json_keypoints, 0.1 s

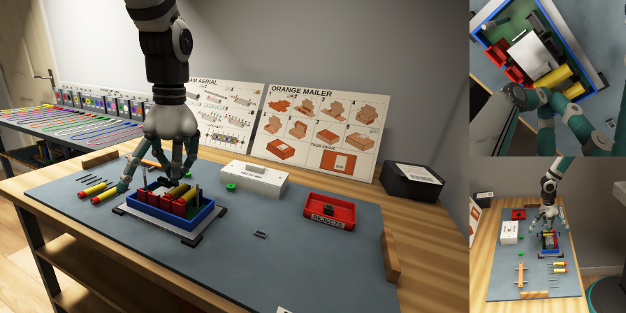R 555 -34 114, 0 0 -100, -21 -98 0, 0, tips 0 -7 145, 101 -33 138, 7 6 147, -6 5 150, -101 -33 138. Base. Camera 166 -254 338, 90 21 -38, 25 -97 5
{"arm": {"points": [554.9, -33.3, 234.1, 557.1, -23.8, 114.0, 553.0, -43.3, 114.1], "thumb": [0.0, -6.9, 145.3], "index": [101.0, -32.9, 138.1], "middle": [6.5, 5.5, 147.1], "ring": [-6.2, 5.0, 149.5], "little": [-101.2, -32.7, 138.4]}, "base": [0.0, 0.0, 0.000]}

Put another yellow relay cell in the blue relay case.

{"arm": {"points": [555.9, -33.5, 237.1, 558.1, -24.0, 117.1, 553.9, -43.6, 117.2], "thumb": [0.0, -3.9, 144.3], "index": [100.8, -32.5, 138.2], "middle": [2.2, 3.1, 144.6], "ring": [-1.9, 4.3, 148.1], "little": [-101.4, -32.6, 138.3]}, "base": [0.0, -0.1, 0.000]}
